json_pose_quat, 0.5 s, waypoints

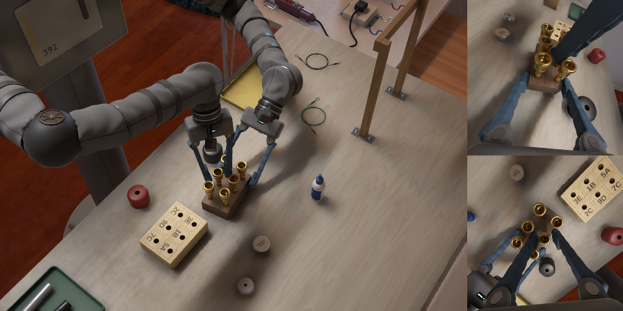R 481 76 86, 23 -13 -97, -48 -88 0, 31. L 490 132 30, 15 -81 -57, -95 -27 13, 73. Camera 1047 -379 1161, -43 39 -81, 71 70 -4
{"right": {"position": [0.481, 0.076, 0.086], "rotation": [0.034, 0.960, -0.246, 0.127], "gripper": 0.031}, "left": {"position": [0.490, 0.132, 0.030], "rotation": [0.324, 0.726, -0.507, 0.333], "gripper": 0.073}}

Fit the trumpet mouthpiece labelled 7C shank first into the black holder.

{"right": {"position": [0.481, 0.076, 0.085], "rotation": [0.033, 0.962, -0.242, 0.123], "gripper": 0.003}, "left": {"position": [0.490, 0.132, 0.028], "rotation": [0.325, 0.727, -0.506, 0.331], "gripper": 0.064}}
